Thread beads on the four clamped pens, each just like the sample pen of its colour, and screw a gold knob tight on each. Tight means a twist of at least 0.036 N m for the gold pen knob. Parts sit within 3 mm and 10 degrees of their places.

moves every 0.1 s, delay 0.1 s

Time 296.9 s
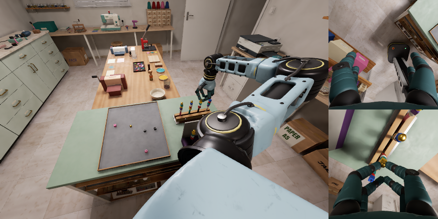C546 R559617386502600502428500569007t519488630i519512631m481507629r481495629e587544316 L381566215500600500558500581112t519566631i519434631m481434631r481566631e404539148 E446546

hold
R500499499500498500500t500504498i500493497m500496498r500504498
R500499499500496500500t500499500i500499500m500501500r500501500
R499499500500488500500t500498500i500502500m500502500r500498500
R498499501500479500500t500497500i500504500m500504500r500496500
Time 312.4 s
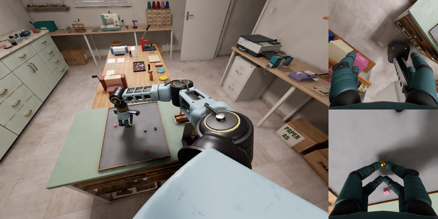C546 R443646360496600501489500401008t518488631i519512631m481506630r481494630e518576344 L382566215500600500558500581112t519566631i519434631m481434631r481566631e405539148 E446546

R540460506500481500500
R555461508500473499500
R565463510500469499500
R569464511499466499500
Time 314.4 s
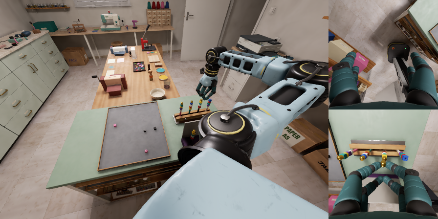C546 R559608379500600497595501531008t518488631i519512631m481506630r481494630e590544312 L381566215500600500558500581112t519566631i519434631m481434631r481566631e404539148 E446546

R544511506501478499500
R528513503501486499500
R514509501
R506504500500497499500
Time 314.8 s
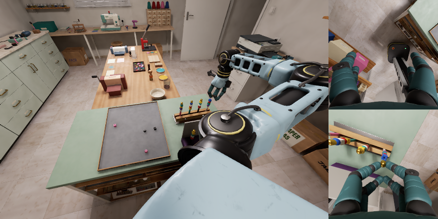C546 R573612381501600497584501554008t518488631i519512631m481506630r481494630e591544309 L381566215500600500558500581112t519566631i519434631m481434631r481566631e404539148 E446546

hold
hold
hold
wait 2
R499500498
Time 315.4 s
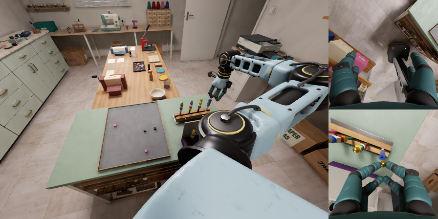C546 R574612381502600497583500555008t518488631i519512631m481506630r481494630e591544309 L381566215500600500558500581112t519566631i519434631m481434631r481566631e404539148 E446546

hold
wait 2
R500499499
R499499501
R497500502
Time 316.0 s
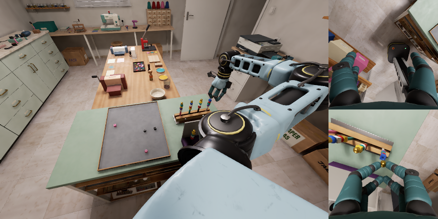C546 R574612381502600497583500555008t518488631i519512631m481506630r481494630e591544309 L381566215500600500558500581112t519566631i519434631m481434631r481566631e404539148 E446546

R497501503e499505503
R498503501
R500503500
R500504499
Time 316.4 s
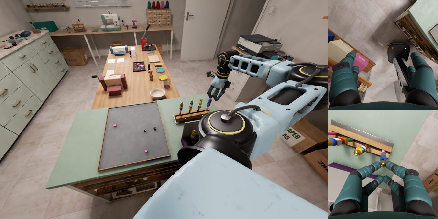C546 R573613382502600497583500555008t518488631i519512631m481506630r481494630e590545310 L381566215500600500558500581112t519566631i519434631m481434631r481566631e404539148 E446546

R500504499
R500504499
R501504499
R501503499
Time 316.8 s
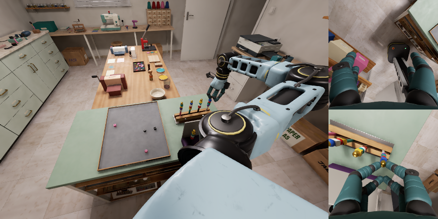C546 R573615382502600497583500555008t518488631i519512631m481506630r481494630e590546311 L381566215500600500558500581112t519566631i519434631m481434631r481566631e404539148 E446546

R501503499
R500502499
R500502498
R500501499
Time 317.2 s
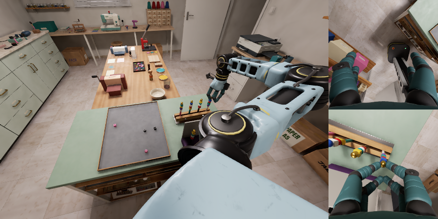C546 R573616382502600497583500555008t518488631i519512631m481506630r481494630e590546311 L381566215500600500558500581112t519566631i519434631m481434631r481566631e404539148 E446546

hold
R500500499
hold
hold
R499500499500509500500
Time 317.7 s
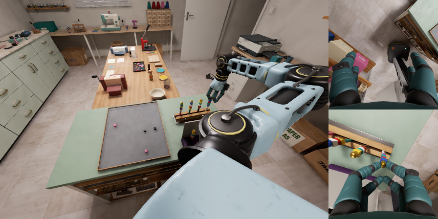C546 R573616382502600497583500555008t518488631i519512631m481506630r481494630e590546311 L381566215500600500558500581112t519566631i519434631m481434631r481566631e404539148 E446546

R498500498500519500500
R495500497500533500500
R494500497500543500500e500499500
R492500498500554500500
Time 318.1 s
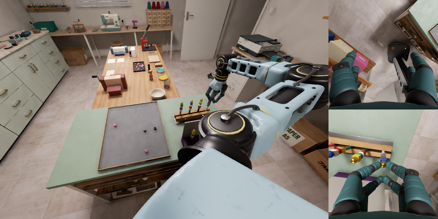C546 R572616382501600497595500531008t518488631i519512631m481506630r481494630e590545311 L381566215500600500558500581112t519566631i519434631m481434631r481566631e404539148 E446546

R491500499500561500500
R490500501500565500500e498499504
R491500503500567500500e498500504
R492500505500567500500e498500503
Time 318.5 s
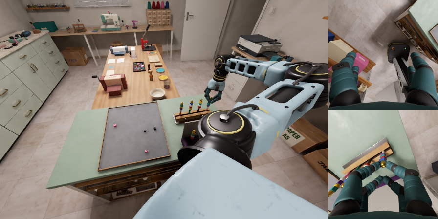C546 R569617382499600497592500460008t518488631i519512631m481506630r481494630e590545312 L381566215500600500558500581112t519566631i519434631m481434631r481566631e404539148 E446546

R493500507500568500500e497498504
R495500508500567500500e496498506
R497500509500567501500e496497506
R499500509501567501500e497498505
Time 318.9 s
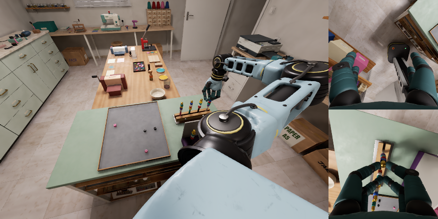C546 R566616385497600499533500406008t518488631i519512631m481506630r481494630e589544313 L382566215500600500558500581112t519566631i519434631m481434631r481566631e404539148 E446546

R501500510501568500500e496497506
R503500509500568500500e496496505
R505500508500567500500e496496505
R507500507500567501500e497497504
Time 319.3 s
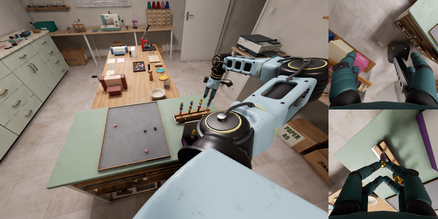C546 R566617388497600502454500411008t518488631i519512631m481506630r481494630e587543315 L381566215500600500558500581112t519566631i519434631m481434631r481566631e404539148 E446546

R508500506500567501500e497497504
R510500504500567500500e498496501
R510499502500567500500e498495501
R511499500500567500500e498494501
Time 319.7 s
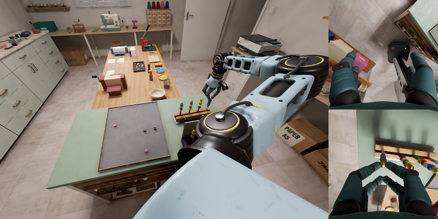C546 R569617391499600503404500473007t518488631i519512631m481506630r481494630e586542317 L381566215500600500558500581112t519566631i519434631m481434631r481566631e404539148 E446546

R511499498501567500500e499493499
R510500496501562500500e500494498
R508500495501556500500e500494498
R506500495500545500500e499495499
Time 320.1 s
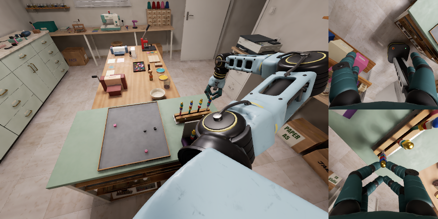C546 R573617390502600504413500549008t518488631i519512631m481506630r481494630e586540316 L381566215500600500558500581112t519566631i519434631m481434631r481566631e404539148 E446546

R504500495500534500500e499496500
R502500497500520500500
hold
hold
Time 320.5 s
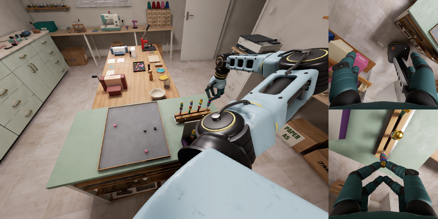C546 R574617389503600503437500578007t518488631i519512631m481506630r481494630e586538316 L381566215500600500558500581112t519566631i519434631m481434631r481566631e404539148 E446546

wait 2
R500500499500499500500t500503499i500495498m500497499r500503499
R500500499500496500500t500501500i500501500m500499500r500501500
R499500500500488500500t500498500i500502500m500502500r500498500
R498499501500479500500t500496500i500504500m500504500r500496500
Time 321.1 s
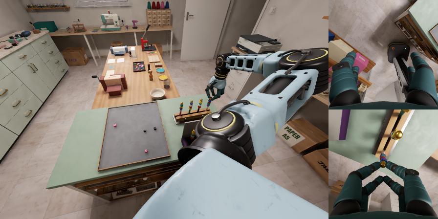C546 R574617389503600502437500577009t518488631i519513631m481506631r481493631e586538316 L381566215500600500558500581112t519566631i519434631m481434631r481566631e404539148 E446546

R496499503500467500500t500494500i500505500m500509500r500492500
R494499503500456500500i500503500r500492500
R492499502500445500500t500499500m500506500e502508500
R491499501500437500500e502508500
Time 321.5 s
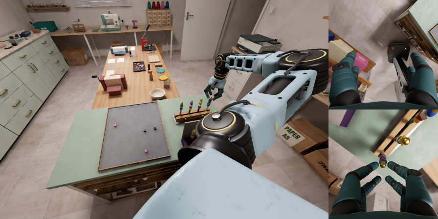C546 R573617390502600503414500551019t518482631i519517631m481514631r481487631e585539317 L381566215500600500558500581112t519566631i519434631m481434631r481566631e404539148 E446546

R490499499500433500500m500502500r500498500e503508498
R490499498500431500500e502506499
R491499495501431500500e503506498
R492499493500431500500e503504496
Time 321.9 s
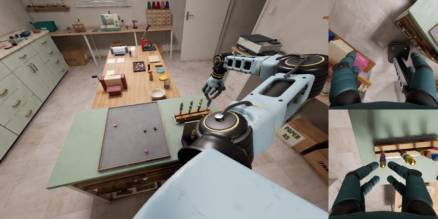C546 R569617391499600503403500475018t518483631i519517631m481517631r481483631e586542316 L381566215500600500558500581112t519566631i519434631m481434631r481566631e404539148 E446546

R493499491500431500500e503504496
R494499490500431500500e503503496
R496499489500431500500e504503494
R498499489500432500500e504503494
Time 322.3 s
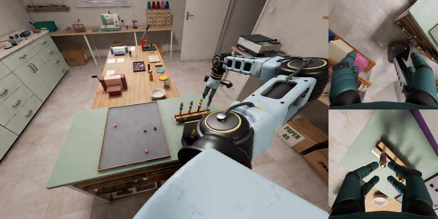C546 R566617388497600502454500411018t518483631i519517631m481517631r481483631e587543315 L381566215500600500558500581112t519566631i519434631m481434631r481566631e404539148 E446546

R501499489500432500500e504503494
R503499489500431500500e504503494
R505499489500431500500e504503494
R507499490500431500500e504502493
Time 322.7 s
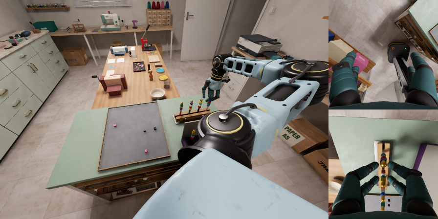C546 R566617385497600499535500406018t518483631i519517631m481517631r481483631e589544313 L381566215500600500558500581112t519566631i519434631m481434631r481566631e404539148 E446546

R508499492500431500500e503502495
R510499494500431500500e503503495
R511499496500431500500
R511499498500431500500
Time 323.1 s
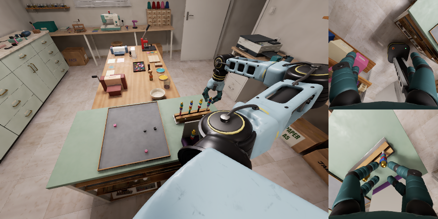C546 R569616382499600497593500464018t518483631i519517631m481517631r481483631e590545312 L381566215500600500558500581112t519566631i519434631m481434631r481566631e404539148 E446546

R511499500500431500500
R510499502500431500500e501504499
R509499504500431500500e500506502
R508499506500432500500e500506501
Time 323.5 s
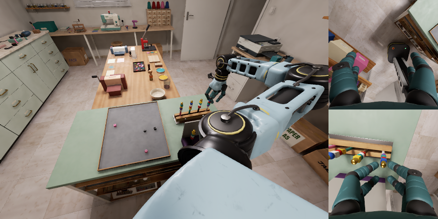C546 R573616382501600497589500545018t518483631i519517631m481517631r481483631e590546311 L381566215500600500558500581112t519566631i519434631m481434631r481566631e404539148 E446546

R507499507501437500500e499503503
R505499507501443500500e499503503
R502499506501454500500e499503503
R501499504500465499500
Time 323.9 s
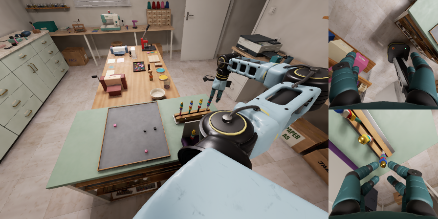C546 R575616385503600499532500595018t518483631i519517631m481517631r481483631e590547312 L381566215500600500558500581112t519566631i519434631m481434631r481566631e404539148 E446546

R501499502500479499500
hold
hold
hold
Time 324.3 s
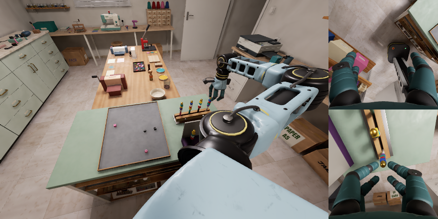C546 R575616386504600500501500600018t518483631i519517631m481517631r481483631e590548312 L381566215500600500558500581112t519566631i519434631m481434631r481566631e404539148 E446546

hold
Rt500505500i500494500m500496500r500504500
R500500498
Rt500505500m500496500r500504500
R500500498500502500500t500501500i500498499m500499500r500501500
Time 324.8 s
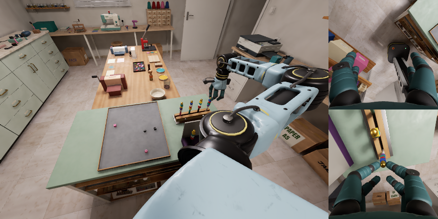C546 R575616386504600500501500600011t518487631i519513632m481514631r481486631e590548312 L381566215500600500558500581112t519566631i519434631m481434631r481566631e404539148 E446546

R500500498500509500500t500504498i500492497m500494498r500505498
R500500496500519500500t500507496i500487494m500489495r500510495
R500499494500533501500t500509496i500485493m500488495r500512495
R498499492500546501500i500485493m500491496r500509496e502500496
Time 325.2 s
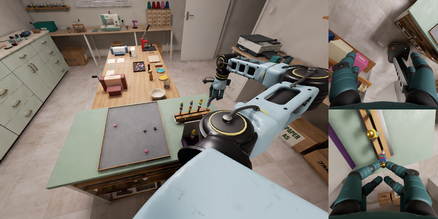C546 R575617385504600500515500599008t518488630i519512631m481507628r481493628e590547312 L381566215500600500558500581112t519566631i519434631m481434631r481566631e404539148 E446546

R497499490500557500500t500509497
R494499490500564500500i500486494
R493499491500568500500
R491499493500570500500e501498497
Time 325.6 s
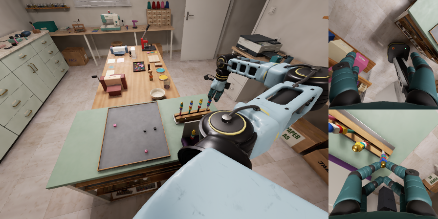C546 R573617383502600498574500567007t518489630i519512631m481506628r481494628e590546311 L381566215500600500558500581112t519566631i519434631m481434631r481566631e404539148 E446546

R490499495500570500500
R489499497500570500500
R489499499500570501500
R489499502500571501500e498498503
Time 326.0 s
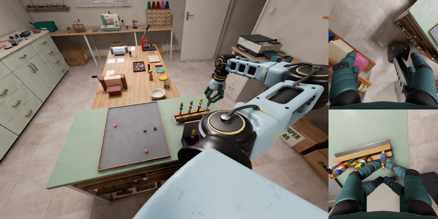C546 R570617382500600497599500488007t518489630i519512631m481506628r481494628e590545311 L381566215500600500558500581112t519566631i519434631m481434631r481566631e404539148 E446546

R490499504500571500500e498500503
R491499506500571500500e497500505
R493499507500570500500e497498504
R495499509500570500500e496497506
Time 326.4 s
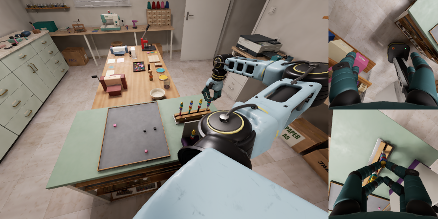C546 R567617384497600498556500417007t518489630i519512631m481506628r481494628e589544313 L381566215500600500558500581112t519566631i519434631m481434631r481566631e404539148 E446546

R497499509500570500500e496497506
R500499510501570500500e496497506
R502499509501571500500e496497506
R504499509501571500500e497497503
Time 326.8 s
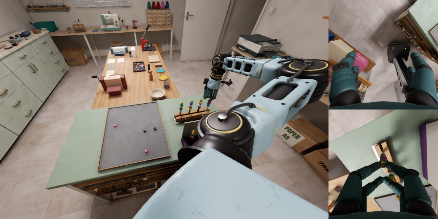C546 R566617387497600501474500403007t518489631i519512631m481506628r481494628e588544315 L381566215500600500558500581112t519566631i519434631m481434631r481566631e404539148 E446546

R506499507500570501500e497497504
R508499506500570501500e497496503
R509499504500570500500e497495503
R510499502500571500500e498495501
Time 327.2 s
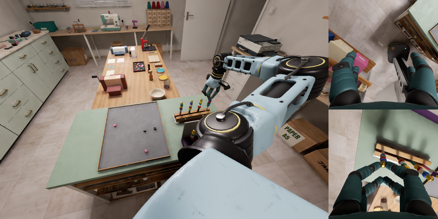C546 R568617390498600503410500456007t518488631i519511631m481506628r481494628e586542316 L381566215500600500558500581112t519566631i519434631m481434631r481566631e404539148 E446546

R511499500500571500500e498494501
R511499497500570500500e499493499
R510499496500565500500e499493498
R508499495501558500500e500494498
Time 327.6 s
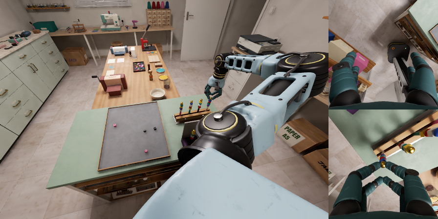C546 R572617390501600503408500538007t518488631i519511631m481506628r481494628e586540317 L381566215500600500558500581112t519566631i519434631m481434631r481566631e404539148 E446546

R506499494500547500500
R504499495500536500500
R502499497500521500500
R501499498
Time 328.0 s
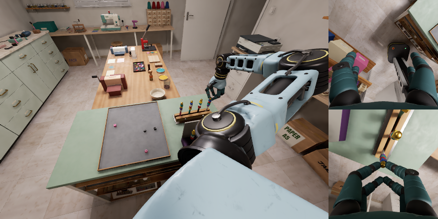C546 R574617389503600502441500581007t518488631i519511631m481506628r481494628e586538316 L381566215500600500558500581112t519566631i519434631m481434631r481566631e404539148 E446546

R500499499500503500500
R500499499
hold
Rt500507497i500490496m500496498r500505498
R500499499500498500500t500502499i500496498m500498499r500502499
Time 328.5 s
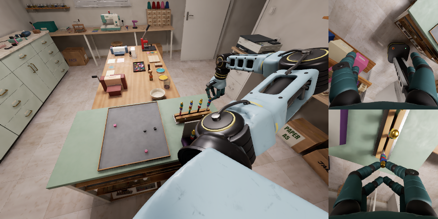C546 R574617389503600502445500584007t518488631i519511631m481506628r481494628e586538316 L381566215500600500558500581112t519566631i519434631m481434631r481566631e404539148 E446546

R500499500500495500500t500499500i500501500m500501500r500499500
R499499500500488500500t500497500i500503500m500503500r500497500
R498499501501479500500t500497500i500503500m500503500
R497499502501467500500r500498500
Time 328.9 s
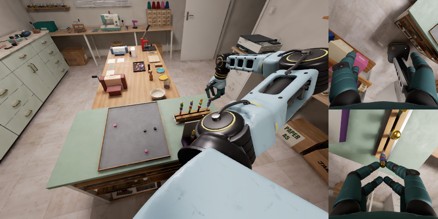C546 R574617389503600502438500578012t518485631i519513631m481508628r481492628e586538316 L381566215500600500558500581112t519566631i519434631m481434631r481566631e404539148 E446546

R495499503500455500500i500503500m500504501r500497501e501507501
R493499503500444500500t500499500m500505502r500495502e502509500
R491499502500436500500m500506502r500494502e502509500
R490499500500432500500m500505502r500495502e501506501
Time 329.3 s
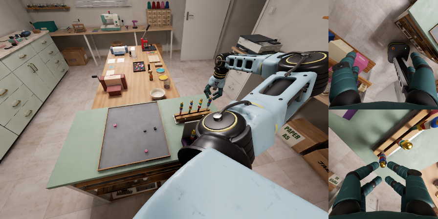C546 R572616390501600504406500533017t518484631i519516631m481512629r481488629e586540316 L381566215500600500558500581112t519566631i519434631m481434631r481566631e404539148 E446546

R490499498500430500500e501506501
R490499496500430500500m500502501r500498501e502505498
R491499494501430500500e503505497
R492499492501430500500e503504497
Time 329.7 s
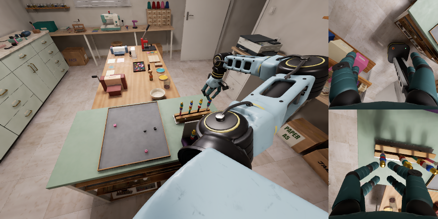C546 R568616390498600503413500452018t518483631i519517631m481516631r481484631e586542316 L381566215500600500558500581112t519566631i519434631m481434631r481566631e404539148 E446546

R494499490500430500500e503503496
R496499489500430500500e503504497
R498499488500430500500e504504495
R500499488501430500500e504503495
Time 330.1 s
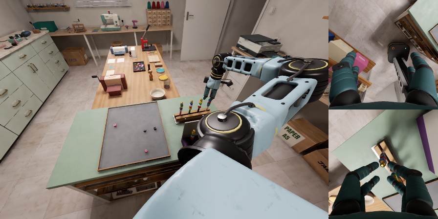C546 R566616387496600501479500402018t518483631i519517631m481516631r481484631e588543315 L381566215500600500558500581112t519566631i519434631m481434631r481566631e404539148 E446546

R503499488501430500500e504502494
R506499489500431500500e504502493
R507499490500430500500e503503496
R508500492500430500500e503504496
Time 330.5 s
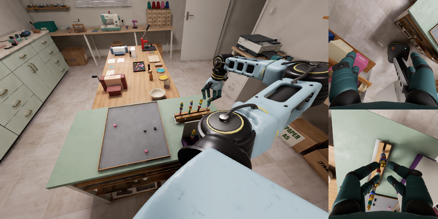C546 R567616383497600498559500419018t518483631i519517631m481516631r481484631e589544313 L381566215500600500558500581112t519566631i519434631m481434631r481566631e404539148 E446546

R509500494500430500500e503503495
R511499496500430499500e502503497
R511499497500430500500e502502496
R511499500500430500500e501503499
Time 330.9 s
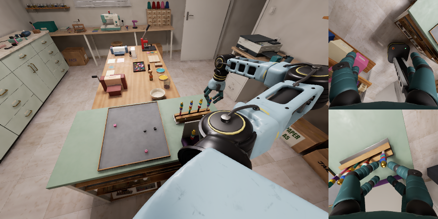C546 R570616382500600497600500491018t518483631i519517631m481516631r481484631e590545311 L381566215500600500558500581112t519566631i519434631m481434631r481566631e404539148 E446546

R511499502500430500500e501504499
R510499505500430500500
R508499506501431500500
R506499507501435500500
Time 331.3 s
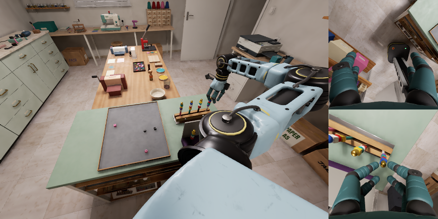C546 R574616383502600497572500569018t518483631i519517631m481516631r481484631e590547311 L381566215500600500558500581112t519566631i519434631m481434631r481566631e404539148 E446546

R505499507501442500500e499504503
R503499506500453499500e499506503
R502499504500465499500e499504503
R501499502500479500500
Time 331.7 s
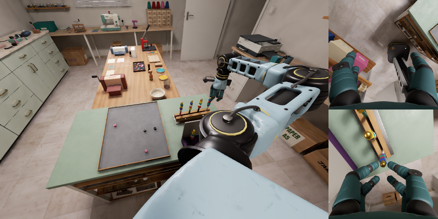C546 R575616386503600500514500599018t518483631i519517631m481516631r481484631e590547312 L381566215500600500558500581112t519566631i519434631m481434631r481566631e404539148 E446546

hold
hold
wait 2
R500500499t500505500i500495500m500495500r500504500
R500501498
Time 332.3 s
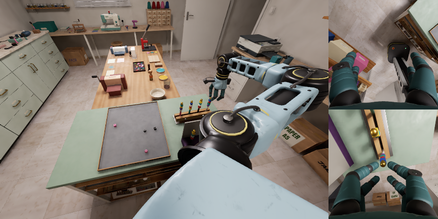C546 R575616386503600500501500600018t518483631i519517631m481516631r481484631e590548312 L381566215500600500558500581112t519566631i519434631m481434631r481566631e404539148 E446546

Rt500505500i500495500r500505500
R500500498500501500500t500502499i500497499m500497499r500504499
R500500498500509500500t500505497i500491496m500492496r500508496
R500500496500520500500t500508496i500486493m500488494r500512494
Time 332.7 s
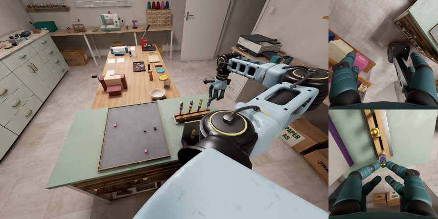C546 R575616386503600500501500600010t518488631i519513631m481512631r481488631e590548312 L381566215500600500558500581112t519566631i519434631m481434631r481566631e404539148 E446546

R500499494500533500500i500487494
R498499492500545500500t500508497i500487495m500492497e501498498
R496499490500557500500e502497495
R494499490500564500500e502499496
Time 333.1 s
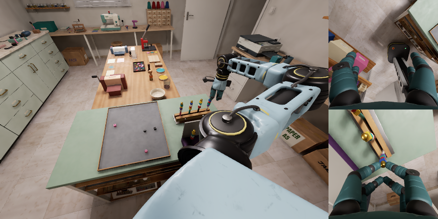C546 R575617385503600499535500594007t518488630i519512630m481506628r481494628e590547312 L381566215500600500558500581112t519566631i519434631m481434631r481566631e404539148 E446546

R493499491500568500500
R491499493500570500500
R490499495500571500500e499497501
R489499497500571501500e499498501
